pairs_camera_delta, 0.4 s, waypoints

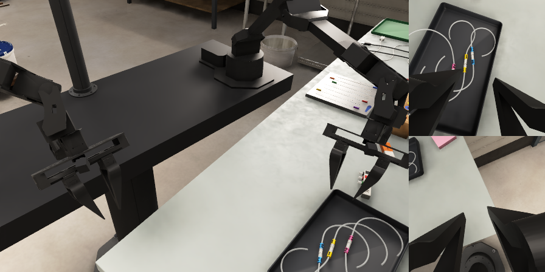R -159 118 531, 40 90 17, -75 43 -51, 28. L 263 98 601, -36 92 17, -77 -39 50, 40. Camera 572, 0 -78 -63

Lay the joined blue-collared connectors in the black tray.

done
